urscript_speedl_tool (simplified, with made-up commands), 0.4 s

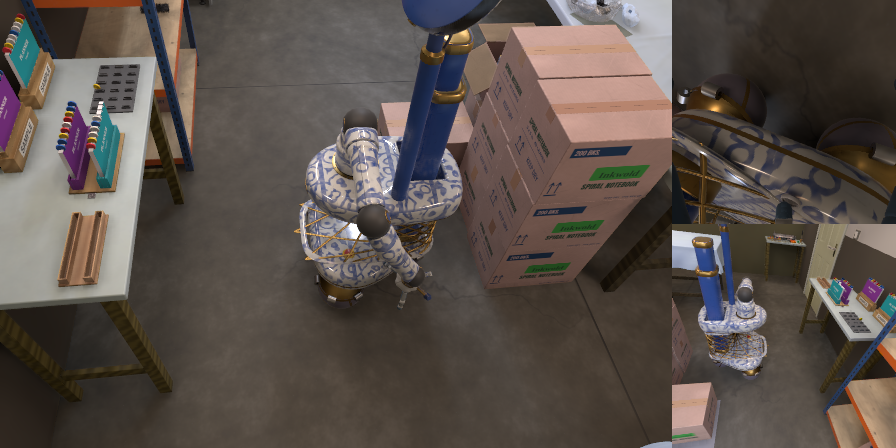R 351 1670 971, 7 90 43, -95 19 -25, 142, tips 0 -97 138, 83 48 137, -84 48 137. Base. Camera 1915, 4 80 59, 100 -6 0

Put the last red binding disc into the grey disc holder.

speedl(in_tool([0.016, 0.002, -0.009, 0.00, 0.00, 0.00]), a=5)
rq_move(0)
set_thumb([0.000, 0.000, 0.000])
set_index([0.000, 0.000, 0.000])
set_middle([-0.002, -0.001, -0.002])
set_base([0.000, 0.000, 0.000])
